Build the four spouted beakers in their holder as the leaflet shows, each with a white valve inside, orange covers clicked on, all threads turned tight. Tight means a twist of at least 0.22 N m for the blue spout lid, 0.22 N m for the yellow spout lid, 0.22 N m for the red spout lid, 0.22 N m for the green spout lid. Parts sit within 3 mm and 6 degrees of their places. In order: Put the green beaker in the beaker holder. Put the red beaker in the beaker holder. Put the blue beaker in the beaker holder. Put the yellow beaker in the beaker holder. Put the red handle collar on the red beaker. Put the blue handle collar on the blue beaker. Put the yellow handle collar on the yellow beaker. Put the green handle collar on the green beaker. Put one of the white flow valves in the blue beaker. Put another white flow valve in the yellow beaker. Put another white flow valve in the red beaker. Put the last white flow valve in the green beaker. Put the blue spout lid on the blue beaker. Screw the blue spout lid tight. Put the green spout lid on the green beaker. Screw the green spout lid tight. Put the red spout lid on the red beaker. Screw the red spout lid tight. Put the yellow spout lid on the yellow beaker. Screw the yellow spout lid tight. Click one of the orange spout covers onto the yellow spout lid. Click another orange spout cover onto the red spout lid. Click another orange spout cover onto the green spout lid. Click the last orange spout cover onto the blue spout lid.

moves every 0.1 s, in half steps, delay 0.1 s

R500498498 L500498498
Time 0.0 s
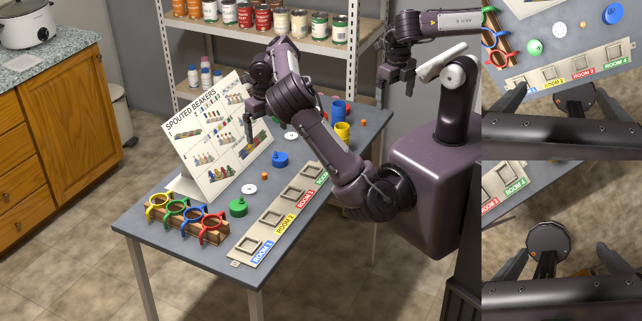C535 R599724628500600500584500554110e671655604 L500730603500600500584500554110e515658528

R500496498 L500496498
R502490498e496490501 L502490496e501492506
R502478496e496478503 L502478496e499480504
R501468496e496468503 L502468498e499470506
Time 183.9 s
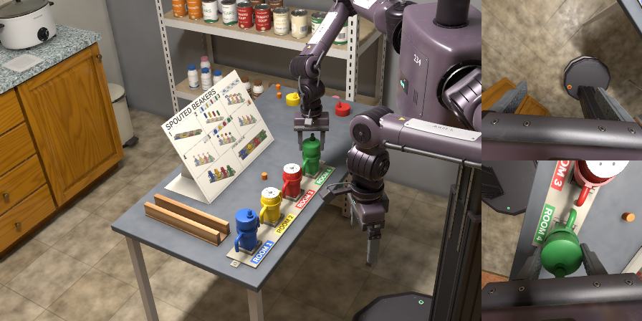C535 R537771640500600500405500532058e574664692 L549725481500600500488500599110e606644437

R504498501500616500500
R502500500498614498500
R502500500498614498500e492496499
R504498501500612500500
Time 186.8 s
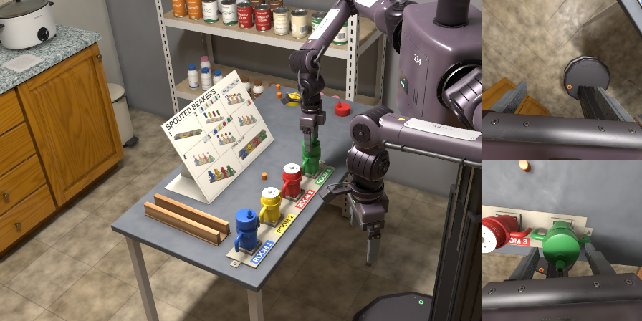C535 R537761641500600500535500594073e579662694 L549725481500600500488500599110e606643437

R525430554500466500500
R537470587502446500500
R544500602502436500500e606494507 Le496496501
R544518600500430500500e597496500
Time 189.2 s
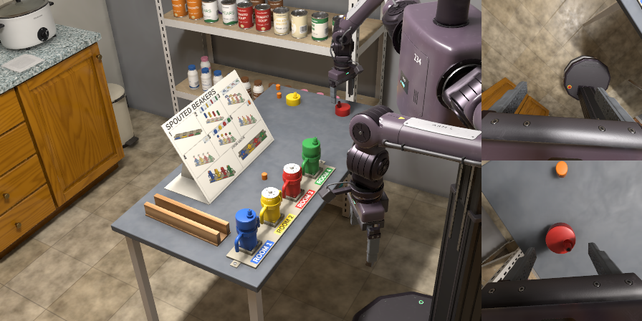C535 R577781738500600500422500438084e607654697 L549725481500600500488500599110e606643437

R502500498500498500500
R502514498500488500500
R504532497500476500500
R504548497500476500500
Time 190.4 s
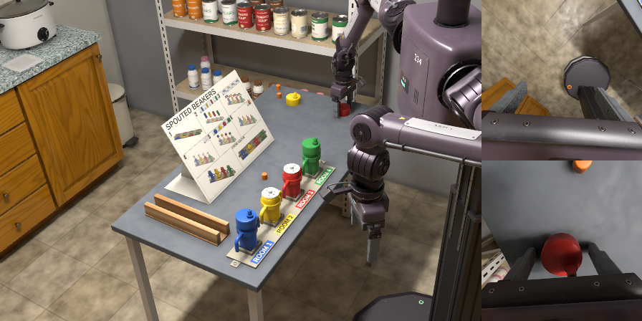C535 R578796737500600500434500425084e594662697 L549725481500600500488500599110e606643437

hold
hold
hold
hold
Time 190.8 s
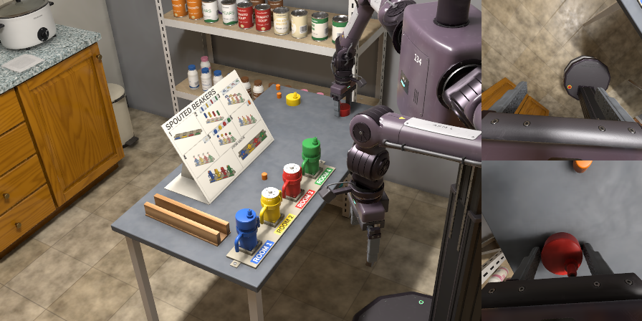C535 R578796737500600500434500425059e594662697 L549725481500600500488500599110e606643437

hold
hold
R502498498500500500492
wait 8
R502498496
hold
hold
R500496498
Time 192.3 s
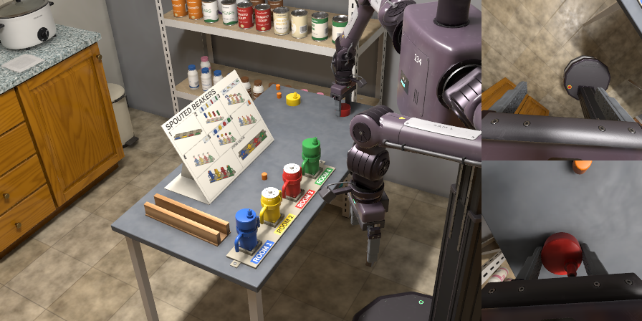C535 R578796737500600500434500425059e594662697 L549725481500600500488500599110e606643437

hold
R502494498
R502478498e514484504
R499456494500496502500e530466502 Le500494500
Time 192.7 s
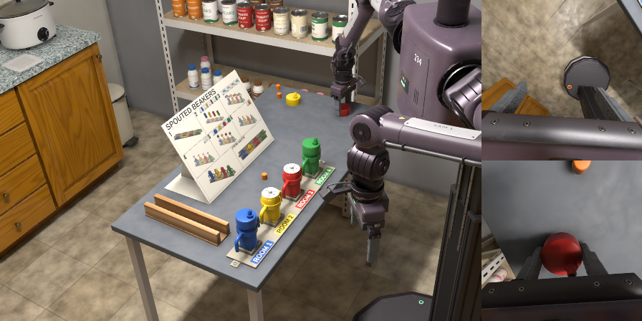C535 R578795737500600500434500425059e596660697 L549725481500600500488500599110e606643437

R491432473500484500500e551446498
R482416451500470500500
R467420427500460500500
R459436410500454500500
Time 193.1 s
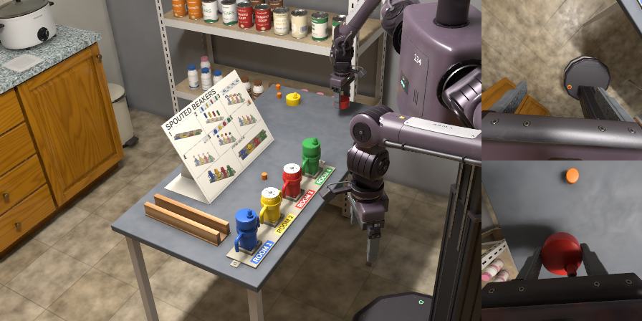C535 R574780730500600500446500416059e607648696 L549725481500600500488500599110e606643437

R454454401498450500500
R452464399498448500500e513484496
R454470397500444500500e504496499
R454470397500442500500
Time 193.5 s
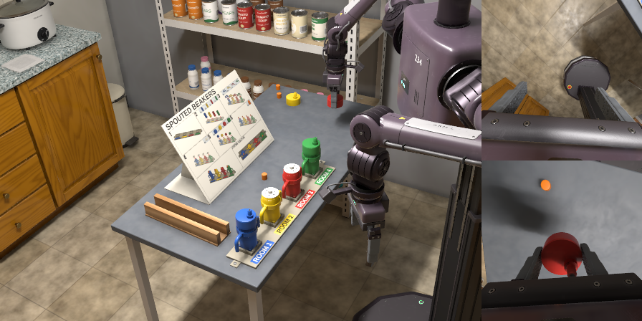C535 R565771711500600500477500403059e610643695 L549725481500600500488500599110e606643437

R456472398498442500500
R456472400498442500500
R456472400500440500500
R454472401500438500500
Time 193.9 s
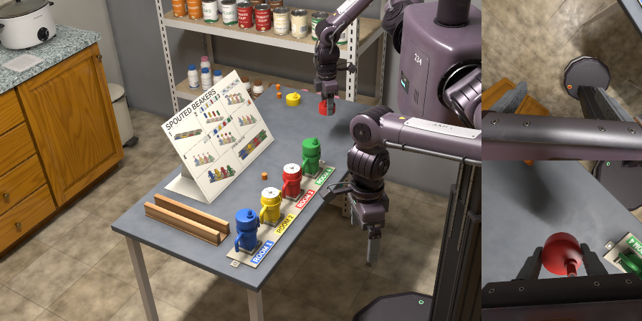C535 R553764686500600500527500404059e607644695 L549725481500600500488500599110e606643437

R454472401500438500500
R456472402500438500500
R456472402500440500500
R454470401498440500500
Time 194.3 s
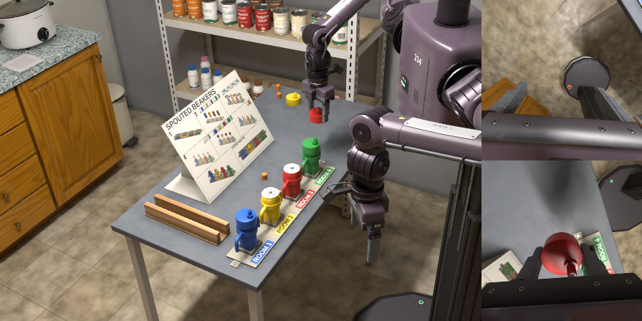C535 R543758665500600500569500427059e596652697 L549725481500600500488500599110e606643437

R454470399498440500500
R456472404500444500500
R465478423500456500500
R475484442500468500500e440536480
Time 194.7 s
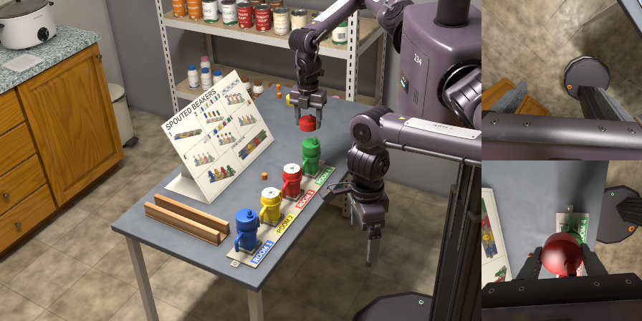C535 R533752643500600500593500464059e580665694 L549725481500600500488500599110e606643437

R482486451500474500500e442514479
R480486451500474500500e440498478
R470488432500466500500e418492463
R459492408500458500500e398488447
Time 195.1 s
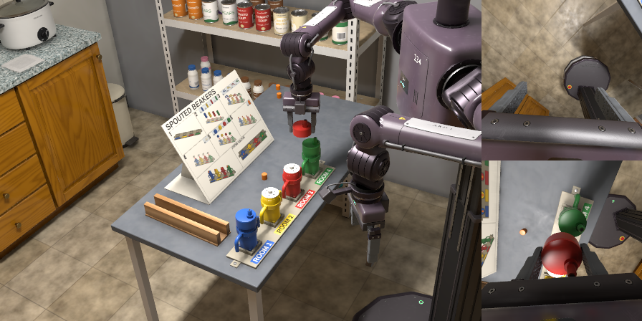C535 R527749632500600500599500485059e566666688 L549725481500600500488500599110e606643437

R455516406500456500500e397488435
R462544417500458500500e412490432
R476554447500468502500e442498448
R493548479500480502500e475508477
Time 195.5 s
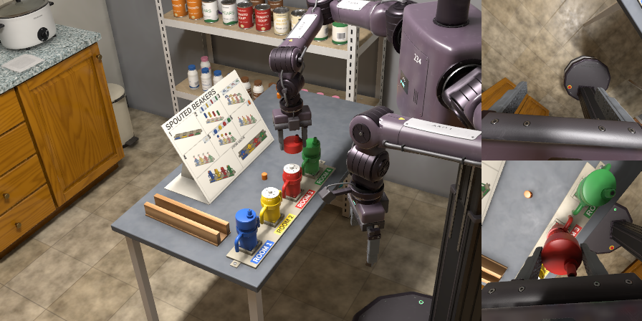C535 R518755613501600501599499517059e547664675 L549725480500600500488500599110e606643437

R502530496498490502500e493508493
hold
R502500502
hold
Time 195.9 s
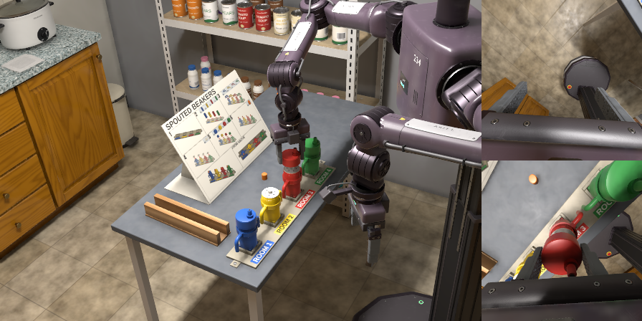C535 R518760611500600500597500524059e546665674 L549725481500600500488500599110e606643437

hold
hold
hold
R504498502
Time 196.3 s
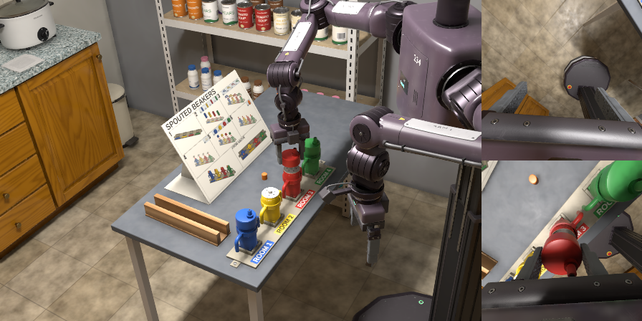C535 R518760611500600500597500523059e546665674 L549725481500600500488500599110e606643437

hold
hold
hold
R502514502
